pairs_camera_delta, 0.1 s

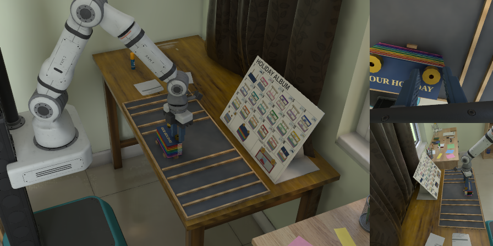R -25 46 1635, -1 80 60, 64 47 -61, 31. Camera 1112, 1 -80 -60

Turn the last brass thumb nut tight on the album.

position x=+0 y=+0 z=+0 rotation rx=+0.2 ry=-23.9 rz=-18.1
